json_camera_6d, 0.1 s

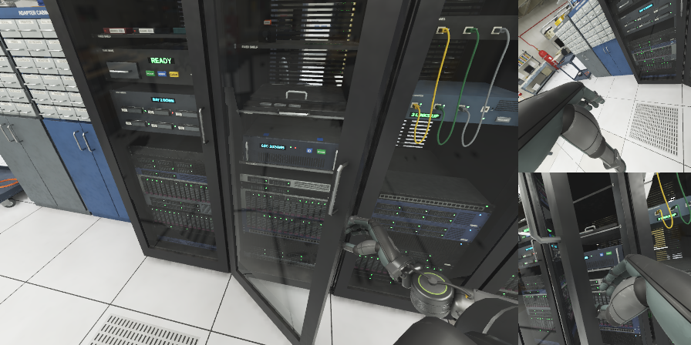R 248 186 700, -68 14 72, 32 -83 45, 28, tips 18 33 148, 25 79 149, 5 78 149, -15 79 144, -33 82 130. L -553 113 100, 0 85 53, 53 45 -72, 114, tips 18 13 147, 25 -124 148, 5 -124 149, -15 -125 145, -33 -123 122. Camera 1331, 0 -85 -53
{"right": {"position": [0.248, 0.186, 0.700], "rotation": [-0.666, -0.534, -0.521, 0.315, -0.834, 0.452], "gripper": 0.028, "thumb": [0.018, 0.033, 0.148], "index": [0.025, 0.079, 0.149], "middle": [0.005, 0.078, 0.149], "ring": [-0.015, 0.079, 0.144], "little": [-0.033, 0.082, 0.130]}, "left": {"position": [-0.553, 0.113, 0.100], "rotation": [0.847, -0.280, 0.453, 0.532, 0.445, -0.720], "gripper": 0.114, "thumb": [0.018, 0.013, 0.147], "index": [0.025, -0.124, 0.148], "middle": [0.005, -0.124, 0.149], "ring": [-0.015, -0.125, 0.145], "little": [-0.033, -0.123, 0.122]}}

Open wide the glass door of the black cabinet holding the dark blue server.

{"right": {"position": [0.199, 0.215, 0.673], "rotation": [-0.624, -0.588, -0.515, 0.257, -0.777, 0.575], "gripper": 0.029, "thumb": [0.019, 0.032, 0.148], "index": [0.025, 0.079, 0.149], "middle": [0.005, 0.078, 0.149], "ring": [-0.015, 0.079, 0.144], "little": [-0.033, 0.082, 0.129]}, "left": {"position": [-0.553, 0.112, 0.100], "rotation": [0.847, -0.280, 0.452, 0.532, 0.446, -0.720], "gripper": 0.114, "thumb": [0.018, 0.013, 0.147], "index": [0.025, -0.124, 0.148], "middle": [0.005, -0.124, 0.149], "ring": [-0.015, -0.125, 0.145], "little": [-0.033, -0.123, 0.122]}}
